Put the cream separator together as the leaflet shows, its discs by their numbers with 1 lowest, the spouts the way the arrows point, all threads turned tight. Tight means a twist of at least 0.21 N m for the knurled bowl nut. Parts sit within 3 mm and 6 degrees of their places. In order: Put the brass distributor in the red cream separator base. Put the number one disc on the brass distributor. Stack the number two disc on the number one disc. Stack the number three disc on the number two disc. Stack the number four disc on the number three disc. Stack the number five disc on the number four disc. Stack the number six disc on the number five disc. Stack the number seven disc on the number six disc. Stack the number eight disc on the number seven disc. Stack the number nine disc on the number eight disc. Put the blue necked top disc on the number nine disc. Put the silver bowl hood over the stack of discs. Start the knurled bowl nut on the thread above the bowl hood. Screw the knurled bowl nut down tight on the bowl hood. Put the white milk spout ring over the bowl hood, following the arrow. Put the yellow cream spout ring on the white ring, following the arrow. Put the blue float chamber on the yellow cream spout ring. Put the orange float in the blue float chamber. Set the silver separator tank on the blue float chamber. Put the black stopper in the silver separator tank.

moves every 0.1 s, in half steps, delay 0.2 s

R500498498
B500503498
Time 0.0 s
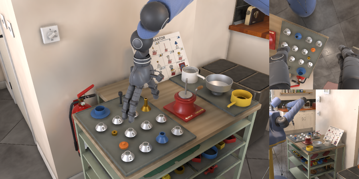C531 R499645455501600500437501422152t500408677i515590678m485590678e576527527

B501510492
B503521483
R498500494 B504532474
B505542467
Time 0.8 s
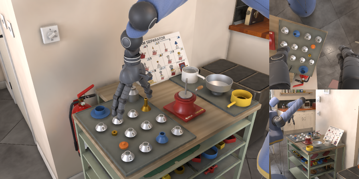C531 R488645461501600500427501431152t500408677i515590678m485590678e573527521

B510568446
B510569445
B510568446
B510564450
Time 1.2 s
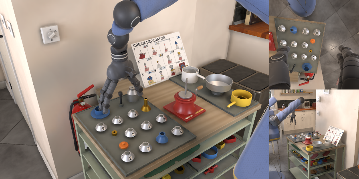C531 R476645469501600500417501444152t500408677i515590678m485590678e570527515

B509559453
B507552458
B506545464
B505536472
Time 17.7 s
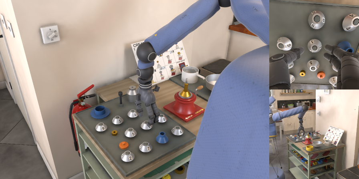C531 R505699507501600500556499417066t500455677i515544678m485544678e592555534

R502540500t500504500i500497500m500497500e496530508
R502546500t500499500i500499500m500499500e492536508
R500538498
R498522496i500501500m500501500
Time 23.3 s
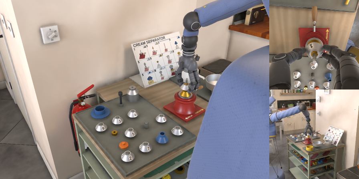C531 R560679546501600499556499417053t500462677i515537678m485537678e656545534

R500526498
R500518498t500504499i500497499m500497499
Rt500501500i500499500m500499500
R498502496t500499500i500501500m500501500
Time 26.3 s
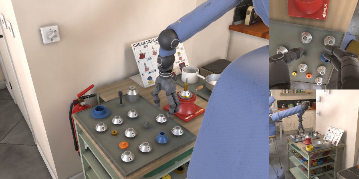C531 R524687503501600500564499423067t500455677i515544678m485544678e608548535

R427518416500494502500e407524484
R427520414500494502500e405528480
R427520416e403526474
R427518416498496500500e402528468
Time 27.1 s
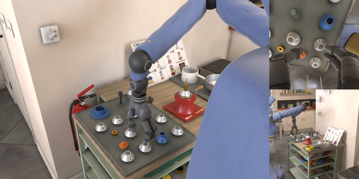C531 R495695470502600500569498428067t500455677i515544678m485544678e570556525

R457510449500496500500
R472506464
R483504477
R493500490500500502500
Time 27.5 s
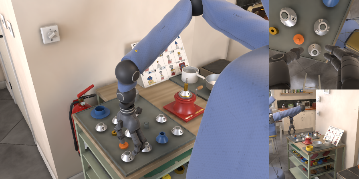C531 R483699457502600500572499430067t500455677i515544678m485544678e555560518

hold
hold
hold
hold
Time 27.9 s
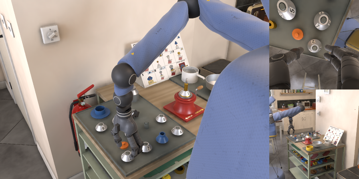C531 R481699454501600500572499431067t500455677i515544678m485544678e552562516

R500510500t500501500m500499500
R502522500t500504500i500497500m500497500
R502536500t500503500i500498500
R500544500t500503500i500497500
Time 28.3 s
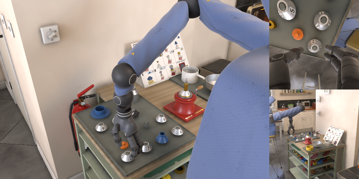C531 R481701454501600500572499431066t500455677i515544678m485544678e552563516

R500536498t500500499i500499500
R500522498e496510500
Rt500499500e498504500
hold
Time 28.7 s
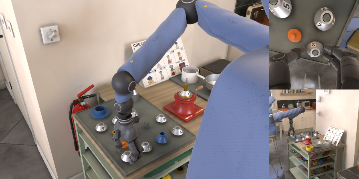C531 R481709454501600500572499431061t500458676i515541678m485541678e550568516

R500498498
Rt500504500i500496500m500495500
Rt500505500i500495500
Rt500505500i500495500m500495500
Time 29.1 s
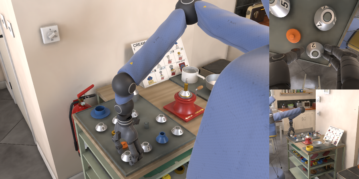C531 R481710454501600500572499431062t500457677i515541678m485541678e550569516

Rt500505500i500495500m500494500
Rt500501500i500499500m500499500
Rt500504499i500497499m500497499
Rt500505499i500496499m500496499
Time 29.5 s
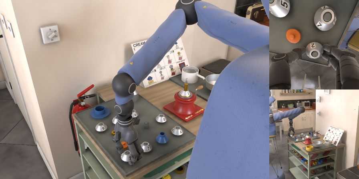C531 R481710454501600500572499431052t500462677i515537678m485537678e550569516

Rt500506499i500495499m500495499
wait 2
R500488498
R502478498
R508462506
R517452517500502500500
R538448542500504500500
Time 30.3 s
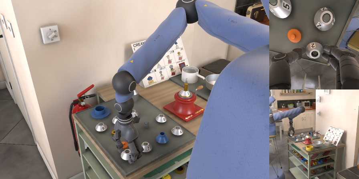C531 R482706455501600500572499431052t500462677i515537678m485537678e552566517

R558452564500504500500e584458539
R568456576500504500500
R569456578500504498500
R569456580500506498500
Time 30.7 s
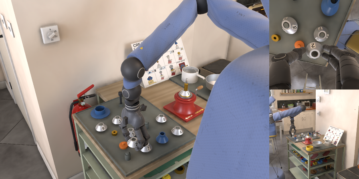C531 R492696467500600500570500429052t500462677i515537678m485537678e568557524

R568458576500506498500e600464530
R568458576500506498500
R567456578502506500500
R569458578
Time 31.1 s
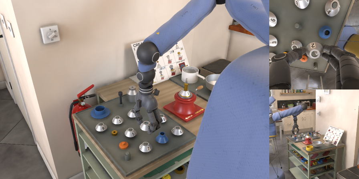C531 R507687484501600499567499426052t500462677i515537678m485537678e590549531

R569456578500504498500e603470512
R568458576500506498500e600470506
R565456578500506498500e602474504
R568458576500506498500e598478500
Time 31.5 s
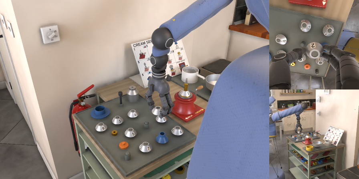C531 R522678501500600500564499423052t500462677i515537678m485537678e613543534

R567456578502506498500
R568456576502506498500
R567456578
R568458576500504498500e587484489
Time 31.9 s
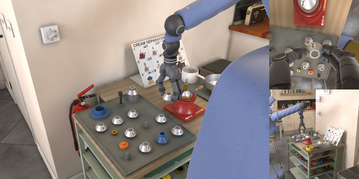C531 R536670518501600500561499421052t500462677i515537678m485537678e634538534

R570458576502506498500e581482485
R566458574502506500500e575484482
R560462570502506500500
R551476559500504498500
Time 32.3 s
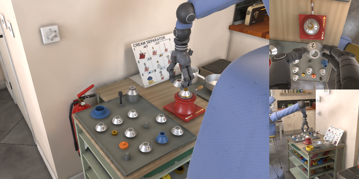C531 R551661535500600500558499419052t500462677i515537678m485537678e652534530

R541490547
R526506528502502498500
R509512513
R502508502
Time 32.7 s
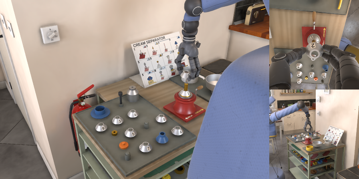C531 R560659545501600499557499418052t500462677i515537678m485537678e659534529

hold
hold
hold
R498510496
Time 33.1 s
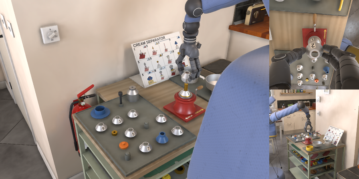C531 R560660546501600500556499417052t500462677i515537678m485537678e660536529

R498526496
R498548498
R498560498e491534517
R500560498e491532515
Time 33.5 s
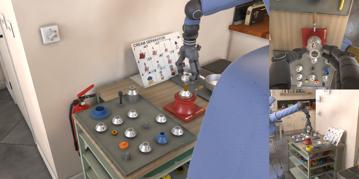C531 R560666546501600500556499417052t500462677i515537678m485537678e659539531

R498546498
R498538496
R498534496
R498532498
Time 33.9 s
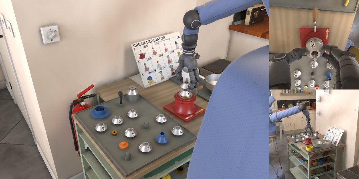C531 R560677546501600500556499417052t500462677i515537678m485537678e657545534

R500530498
R500524498
R500518496t500504499i500497499m500497499
R498508496t500501500i500499500m500499500
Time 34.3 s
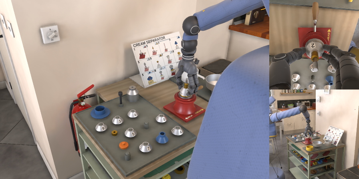C531 R560684546501600500556499417052t500462677i515537678m485537678e656549536

Rt500499500i500501500m500501500
Rt500498500i500503501m500503501
Rt500497500i500504501m500504501
Rt500496500i500506501m500506501
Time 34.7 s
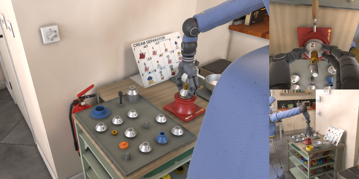C531 R560685546501600500556499417054t500460677i515537678m485536678e656550536

hold
Ri500507500m500507501
Ri500507500m500507501
Ri500504500m500507501
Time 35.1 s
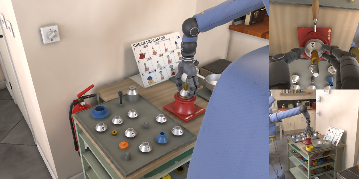C531 R560685546501600500556499417061t500456677i515540678m485539678e655550536

Ri500499500m500508501
Rm500505500
Rm500499500
Rm500497500
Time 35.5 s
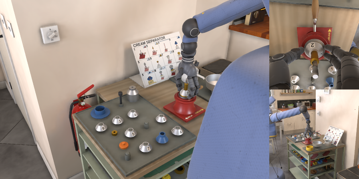C531 R560686546501600500556499417065t500456677i515543678m485545678e656550536

hold
R498494498
R498486498
R498472498e504484494
R492448496e503474490
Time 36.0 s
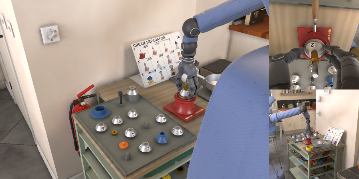C531 R560685546501600500556500417064t500456677i515542678m485543679e656550536

R481434491t500498500i500502500m500501500e495466488
R447454481e460476498
R413484473e423492509
R396510470e401514518
